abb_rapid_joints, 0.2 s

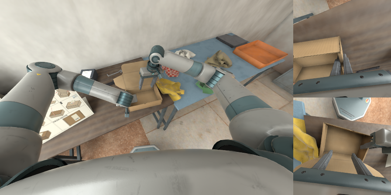R joints 63 27 -68 107 70 -93 58, 573 -48 131, 4 20 -98, -26 95 19, 80. L joints 78 24 -116 125 -145 88 -57, 522 97 36, 49 8 -87, -17 99 0, 9. Torso joints 765. Base. Head -6 57. Camera 126 -7 676, 54 -5 -84, -10 -100 0
T_ROB_R: MoveAbsJ [63.2,26.7,-68.2,106.6,70.0,-92.6,57.7], vmax, fine, tool0;
T_ROB_R: g_MoveTo 80.0;
T_ROB_L: MoveAbsJ [77.8,23.6,-116.3,124.7,-144.6,87.6,-57.2], vmax, fine, tool0;
T_ROB_L: g_MoveTo 9.5;
Set_torso [764.7];
Set_base [0.0,0.0,0.0];
Set_head [-5.6,56.8];

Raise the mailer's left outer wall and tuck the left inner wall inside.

T_ROB_R: MoveAbsJ [66.0,33.8,-69.2,103.8,74.8,-93.9,32.4], vmax, fine, tool0;
T_ROB_R: g_MoveTo 108.6;
T_ROB_L: MoveAbsJ [77.8,23.5,-116.4,124.7,-144.6,87.7,-57.1], vmax, fine, tool0;
T_ROB_L: g_MoveTo 9.0;
Set_base [0.1,0.1,0.0];
